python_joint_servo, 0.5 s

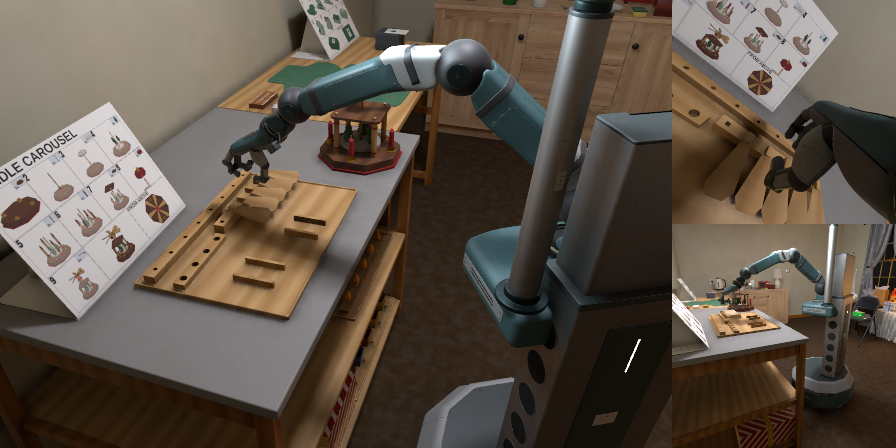R joints -58 43 72 23 1, 431 624 862, 3 7 -100, 54 84 7, 20, tips 17 22 107, 17 72 107, 7 43 74. Torso joints 474. Base. Camera -701 617 1486, 82 -15 -56, -18 -98 -1
arm.servo_j([-1.013, 0.758, 1.255, 0.410, 0.013])
arm.gripper.move(0.020)
arm.move_thumb(0.017, 0.022, 0.107)
arm.move_index(0.017, 0.072, 0.107)
arm.move_middle(0.007, 0.043, 0.074)
torso.move(0.474)
base.move(0.000, 0.000, 0.000)

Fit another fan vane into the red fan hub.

arm.servo_j([-1.070, 0.918, 1.072, 0.471, 0.026])
